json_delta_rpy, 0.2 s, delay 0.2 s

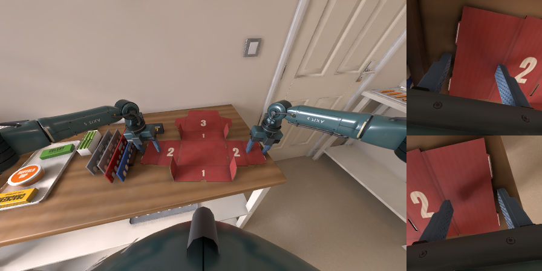R 519 -237 18, -1 13 -99, -1 -99 -13, 65. L 523 237 19, 0 -14 -99, 0 -99 14, 65. Base. Head 0 42. Camera 113 0 474, 74 0 -67, 0 -100 0

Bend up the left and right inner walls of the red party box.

{"right": {"position": {"x": 0.0, "y": 1.2, "z": 0.9}, "grip": 0.59}, "left": {"position": {"x": 0.6, "y": -1.3, "z": 0.1}}}
